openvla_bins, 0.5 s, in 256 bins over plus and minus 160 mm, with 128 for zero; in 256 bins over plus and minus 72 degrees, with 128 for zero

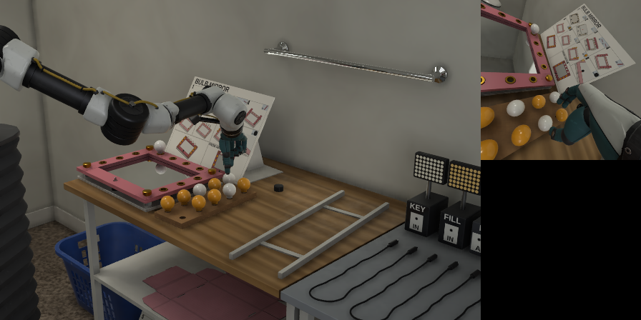R -36 17 1921, 1 94 34, 3 -34 94, 49, tips 15 14 124, 24 78 125, 6 79 125, -10 40 66, -21 40 59. Base. Camera 779, -1 -94 -34

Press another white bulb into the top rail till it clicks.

129 138 130 128 128 128 131 128 128 128 128 128 128 128 128 128 128 128 128 128 128 128 128 128 128
